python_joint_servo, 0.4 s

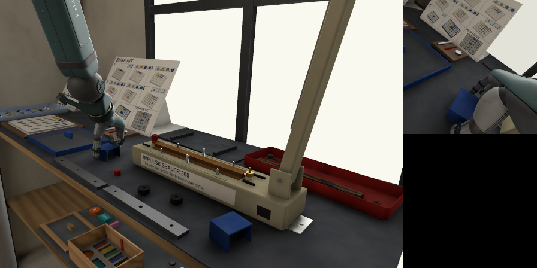R joints 59 50 107 -15 23, 385 -490 27, 24 6 -97, 22 -98 0, 46, tips 15 5 124, 15 88 125, 6 43 74. Torso joints 700. Base. Camera -323 -80 310, 63 -72 -28, -75 -66 3
arm.servo_j([1.031, 0.866, 1.861, -0.267, 0.400])
arm.gripper.move(0.046)
arm.move_thumb(0.015, 0.005, 0.124)
arm.move_index(0.015, 0.088, 0.125)
arm.move_middle(0.006, 0.043, 0.074)
torso.move(0.700)
base.move(0.000, 0.000, 0.000)

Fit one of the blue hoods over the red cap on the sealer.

arm.gripper.move(0.035)
arm.move_thumb(0.015, 0.013, 0.124)
arm.move_index(0.015, 0.081, 0.125)
arm.move_middle(0.007, 0.044, 0.074)
